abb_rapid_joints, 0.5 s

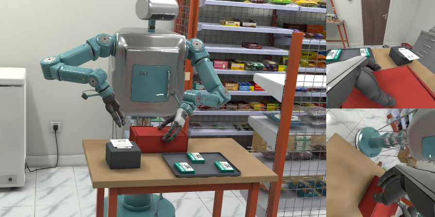R joints 54 62 -58 116 90 -65 -121, 445 -209 902, 63 29 -72, -74 51 -44, 22, tips 15 28 124, 21 65 125, 4 66 125. L joints 47 21 -54 94 41 -52 72, 530 -28 881, -12 -71 -69, -99 1 16, 91, tips 15 3 124, 21 -102 125, 4 -103 125. Torso joints 300. Base. Camera 2354 -548 1462, -93 26 -24, 25 96 7
T_ROB_R: MoveAbsJ [54.1,62.2,-57.8,115.8,90.5,-65.1,-121.5], vmax, fine, tool0;
T_ROB_R: g_MoveTo 22.2;
T_ROB_R: Set_thumb [14.9,28.3,123.9];
T_ROB_R: Set_index [21.4,65.3,125.3];
T_ROB_R: Set_middle [4.0,65.6,125.1];
T_ROB_L: MoveAbsJ [47.2,21.3,-53.8,94.1,41.0,-52.5,71.5], vmax, fine, tool0;
T_ROB_L: g_MoveTo 90.8;
T_ROB_L: Set_thumb [15.0,3.5,124.0];
T_ROB_L: Set_index [20.7,-102.2,125.4];
T_ROB_L: Set_middle [3.8,-102.6,125.3];
Set_torso [300.4];
Set_base [0.0,0.0,0.0];

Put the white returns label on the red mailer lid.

T_ROB_R: MoveAbsJ [56.4,54.5,-64.4,109.5,54.0,-61.1,-135.5], vmax, fine, tool0;
T_ROB_R: g_MoveTo 22.5;
T_ROB_R: Set_thumb [15.0,28.0,123.8];
T_ROB_R: Set_index [21.4,65.4,125.3];
T_ROB_R: Set_middle [3.9,65.7,125.1];
T_ROB_L: MoveAbsJ [46.9,21.3,-53.9,94.2,40.2,-52.2,71.6], vmax, fine, tool0;
T_ROB_L: Set_thumb [12.4,3.3,123.9];
T_ROB_L: Set_index [20.6,-101.6,125.6];
T_ROB_L: Set_middle [3.7,-102.4,125.4];
Set_base [0.1,-0.1,0.0];
